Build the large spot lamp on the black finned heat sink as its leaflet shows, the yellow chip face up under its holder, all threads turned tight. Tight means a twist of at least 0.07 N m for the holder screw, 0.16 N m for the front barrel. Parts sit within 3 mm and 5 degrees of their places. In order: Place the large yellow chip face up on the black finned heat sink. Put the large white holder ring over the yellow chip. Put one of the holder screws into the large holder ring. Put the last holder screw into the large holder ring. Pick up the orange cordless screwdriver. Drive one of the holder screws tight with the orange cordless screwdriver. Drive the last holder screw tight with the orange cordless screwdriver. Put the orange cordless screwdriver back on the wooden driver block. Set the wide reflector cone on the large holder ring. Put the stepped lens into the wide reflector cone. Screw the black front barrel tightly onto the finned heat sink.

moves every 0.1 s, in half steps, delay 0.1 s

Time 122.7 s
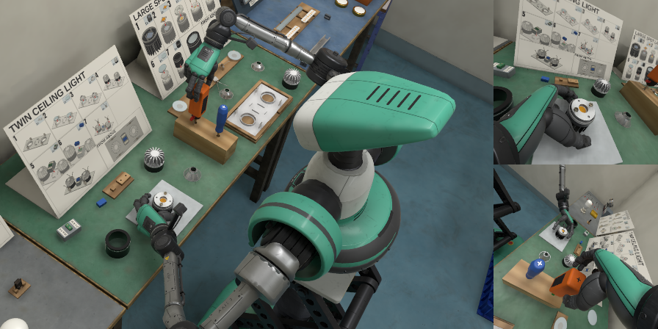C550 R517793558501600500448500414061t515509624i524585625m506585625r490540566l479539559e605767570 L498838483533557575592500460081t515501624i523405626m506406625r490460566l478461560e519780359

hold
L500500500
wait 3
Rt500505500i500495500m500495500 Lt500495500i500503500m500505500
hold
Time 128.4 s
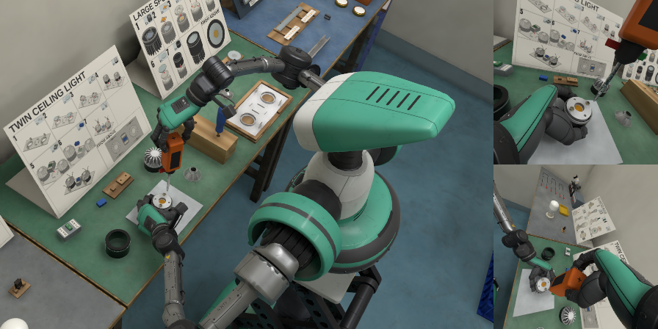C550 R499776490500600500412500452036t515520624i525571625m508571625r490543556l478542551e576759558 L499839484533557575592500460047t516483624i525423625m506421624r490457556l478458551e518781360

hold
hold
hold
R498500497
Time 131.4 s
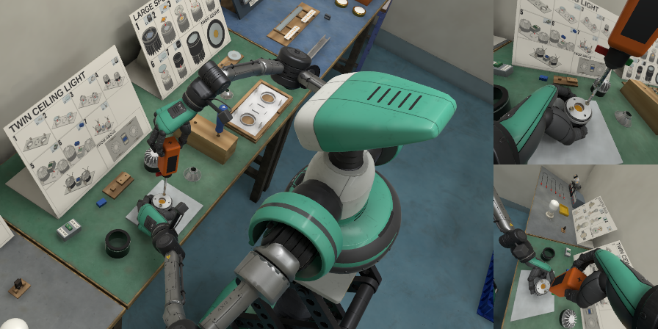C550 R498779489500600500412500452036t516520624i525571625m508571625r490543556l478542551e575760557 L499839484532558575592500460047t516483624i523422625m506421625r490457556l478458551e518781360

hold
R498512501
hold
hold
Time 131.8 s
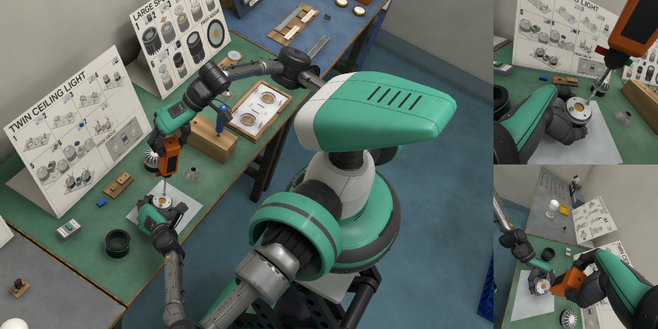C550 R498779489500600500412500452036t516520624i525571625m508571625r490543556l478542551e575760557 L499839484532558575592500460047t516483624i523422625m506420625r490457556l478458551e518781360

hold
hold
hold
L499502498
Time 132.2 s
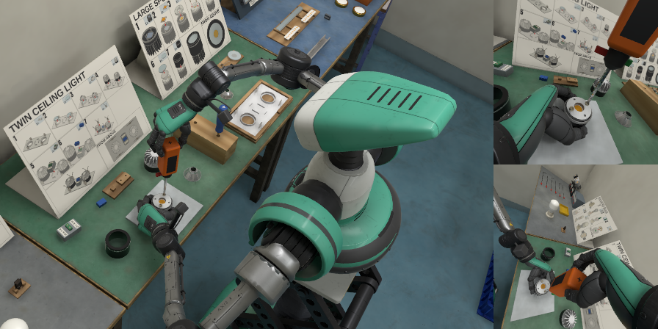C550 R498779489500600500412500452036t516520624i525571625m508571625r490543556l478542551e575760557 L499839484532558575592500460047t516483624i523422625m506420625r490457556l478458551e518781360

hold
hold
hold
hold
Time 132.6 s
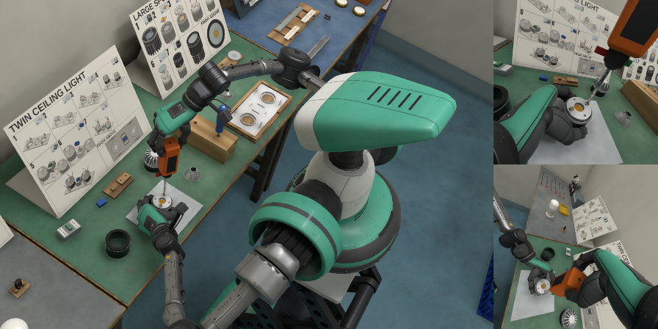C550 R498779489500600500412500452036t516520624i525571625m508571625r490543556l478542551e575760557 L499839484532558575592500460047t516483624i523422625m506420625r490457556l478458551e518781360

hold
hold
hold
R500508500
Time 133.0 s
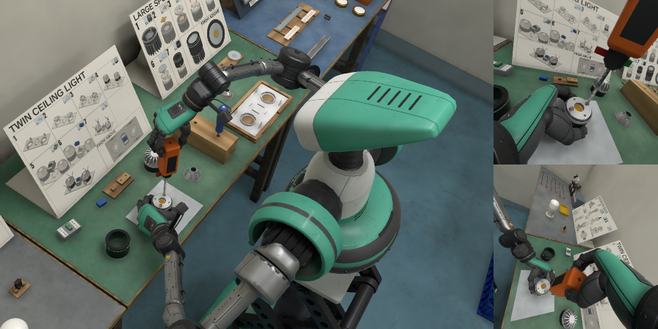C550 R498779489500600500412500452036t516520624i525571625m508571625r490543556l478542551e575760557 L499839484532558575592500460047t516483624i523422625m506420625r490457556l478458551e518781360

R500496500
R500482500
R499476498
R499478496
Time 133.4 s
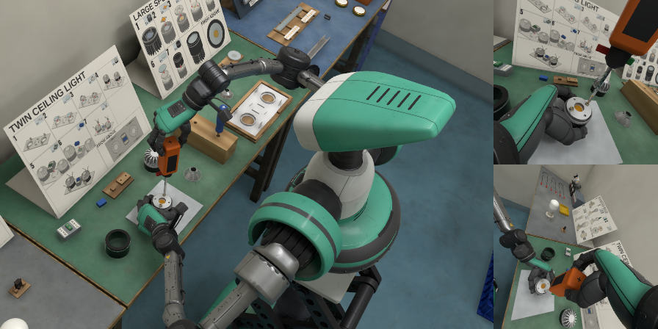C550 R498778489500600500412500452036t517520624i525571625m508571625r490543556l478542551e575759557 L499839484532558575592500460047t516483624i523423625m506421625r490457556l478458551e518781360

R498490480
R493496463
R492502454
R494502457
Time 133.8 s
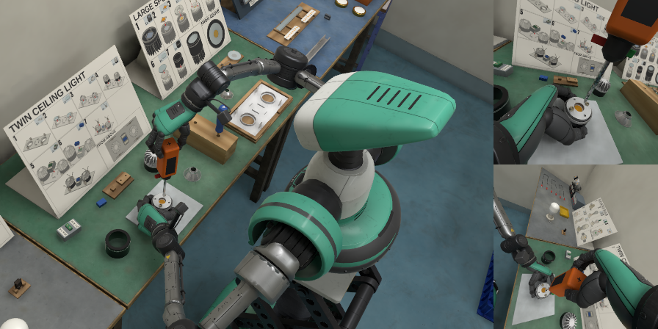C550 R497776484500600500412500452036t517520624i525571625m508571625r490543556l478542551e572758554 L499839484532558575592500460047t515483624i523422625m506421625r490457556l478458551e518781360

R497500472
Lt500461487
hold
hold
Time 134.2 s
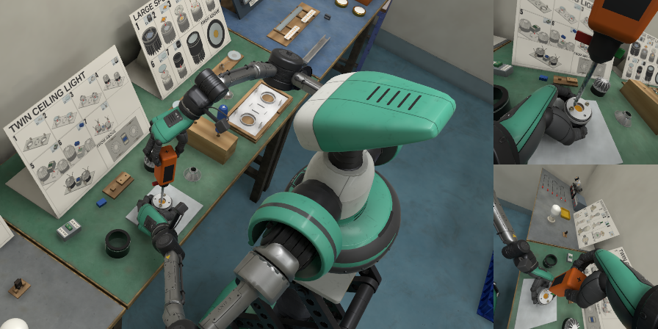C550 R496777479500600500412500452036t517520624i525571625m508571625r490543556l478542551e569758551 L499839484532558575592500460047t515483624i523422625m506421625r490457556l478458551e518781360

hold
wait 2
R497502500
R496508498
R496510498
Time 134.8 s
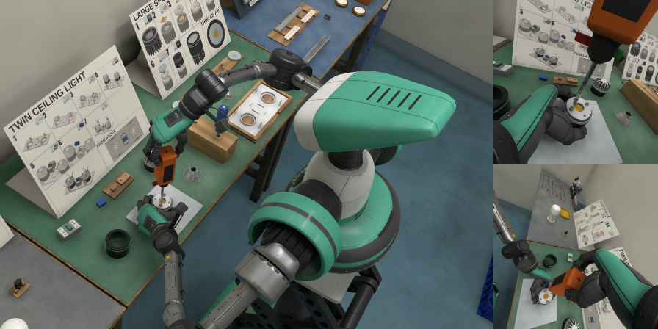C550 R496777479500600500412500452036t517520624i525571625m508571625r490543556l478542551e569758551 L499839484532558575592500460047t515483624i523422625m506421625r490457556l478458551e518781360

R499510498
R500512500
R501514502
hold
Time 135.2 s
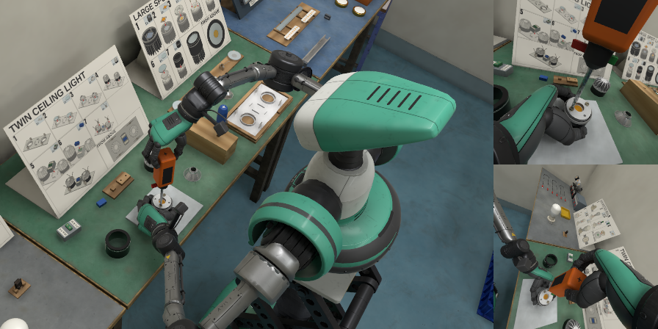C550 R496779479500600500412500452036t516520624i525571625m508571625r490543556l478542551e569759551 L499839484532558575592500460047t515483624i523422625m506421625r490457556l478458551e518781360

R500512500
hold
hold
hold
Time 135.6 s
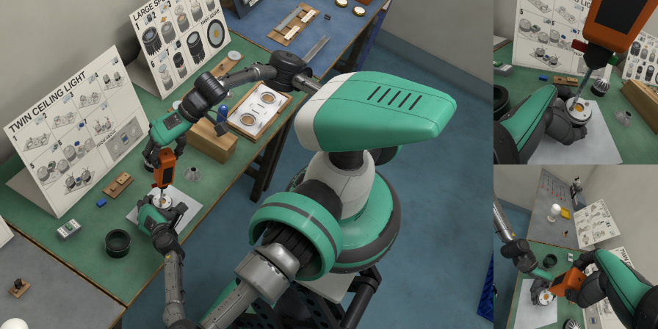C550 R496779479500600500412500452036t516520624i525571625m508571625r490543556l478542551e569759551 L499839484532558575592500460047t515483624i523422625m506420625r490457556l478458551e518781360

hold
R500512500
R500514500
Rt503541484m498480493
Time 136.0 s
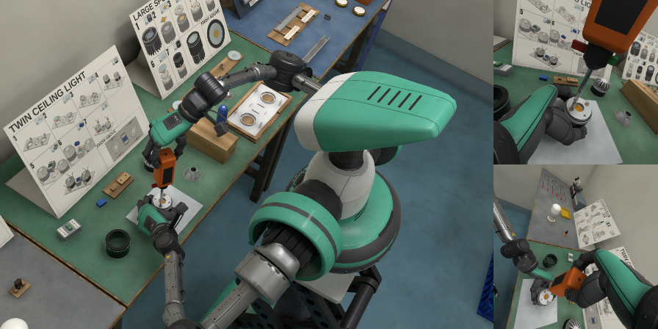C550 R496779479500600500412500452036t516520624i525571625m508571625r490543556l478542551e569759551 L499839484532558575592500460047t515483624i523422625m506420625r490457556l478458551e518781360

hold
hold
hold
hold
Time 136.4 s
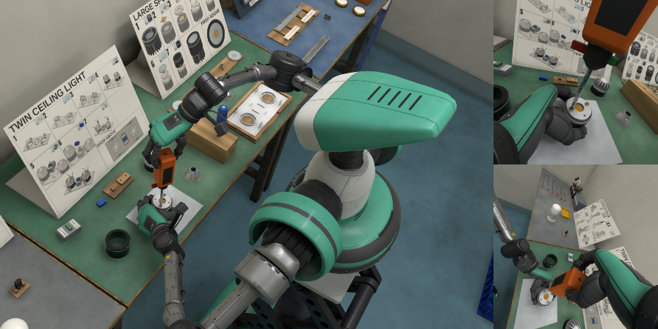C550 R496779479500600500412499452036t515521624i524571625m507571625r490543556l478542551e569759551 L499839484533558575592500460047t515483624i523422625m506420625r490457556l478458551e518781360

hold
hold
hold
hold
